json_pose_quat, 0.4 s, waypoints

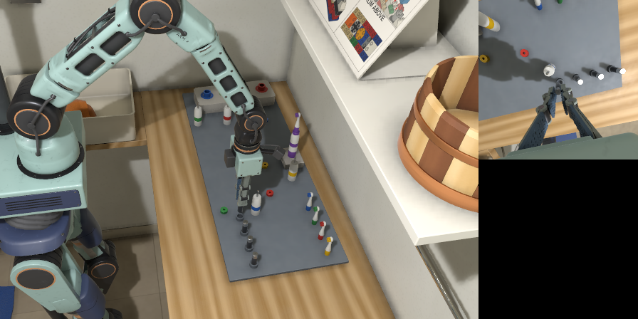R 486 -49 95, 0 0 -100, 1 -100 0, 13. Base. Camera 204 -951 1132, 20 69 -69, 97 -22 6
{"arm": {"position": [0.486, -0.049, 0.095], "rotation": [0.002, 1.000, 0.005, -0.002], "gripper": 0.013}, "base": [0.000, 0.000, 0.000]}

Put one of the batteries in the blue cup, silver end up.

{"arm": {"position": [0.486, 0.090, 0.140], "rotation": [0.002, 1.000, 0.005, -0.003], "gripper": 0.009}}
